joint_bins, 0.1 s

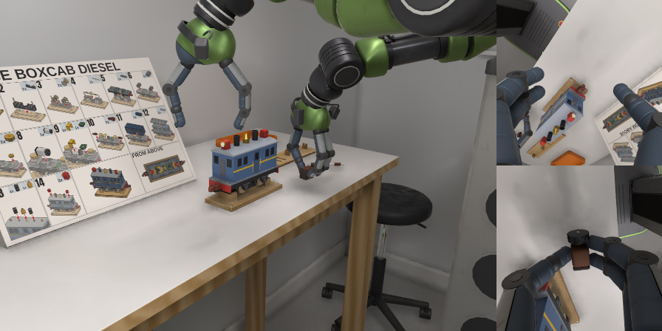R joints -42 -26 104 -34 -57 -115, 288 -96 48, -4 1 -100, -99 15 4, 15, tips 0 -15 145, 12 16 146, -12 16 147. L joints -20 -30 132 -30 -79 -126, 312 188 200, -2 -3 -100, 83 55 -4, 79, tips 0 49 145, 12 -47 147, -12 -47 146. Torso joints 843. Base. Camera -166 697 351, 58 -75 -31, -79 -62 2

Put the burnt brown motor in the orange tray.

128 128 129 128 127 127 0 128 128 128 128 128 128 128 128 128 130 128 128 128 129 128 161 128 128 128 128 128 128 128 128 128 128 128 128 128
